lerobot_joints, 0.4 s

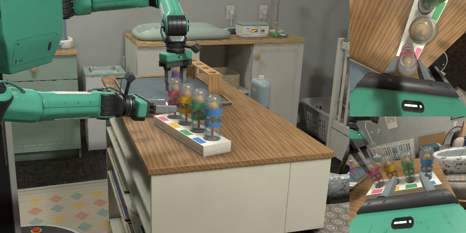R joints 59 39 -92 110 -35 -27 -81, 604 9 974, 67 73 -14, 74 -67 0, 64. L joints 97 44 -107 107 -89 77 32, 561 202 989, 0 0 -100, -51 -86 0, 52. Torso joints 695. Base. Camera 1116 -1316 1385, -33 90 -30, 94 35 1
{"right_j1.pos": 59.3, "right_j2.pos": 38.9, "right_j3.pos": -92.2, "right_j4.pos": 109.7, "right_j5.pos": -35.4, "right_j6.pos": -26.6, "right_j7.pos": -80.6, "right_grip.pos": 58, "left_j1.pos": 96.8, "left_j2.pos": 43.5, "left_j3.pos": -107.2, "left_j4.pos": 107.0, "left_j5.pos": -89.3, "left_j6.pos": 76.5, "left_j7.pos": 32.1, "left_grip.pos": 47, "t1.pos": 694.7, "forward.pos": 0.0, "left.pos": 0.0, "turn_left.pos": 0.0}

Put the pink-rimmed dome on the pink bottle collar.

{"right_j1.pos": 59.3, "right_j2.pos": 38.9, "right_j3.pos": -92.2, "right_j4.pos": 109.7, "right_j5.pos": -35.4, "right_j6.pos": -26.6, "right_j7.pos": -80.6, "right_grip.pos": 58, "left_j1.pos": 96.7, "left_j2.pos": 43.5, "left_j3.pos": -107.3, "left_j4.pos": 107.0, "left_j5.pos": -89.4, "left_j6.pos": 76.4, "left_j7.pos": 32.1, "left_grip.pos": 61, "t1.pos": 694.5, "forward.pos": 0.0, "left.pos": 0.0, "turn_left.pos": 0.0}
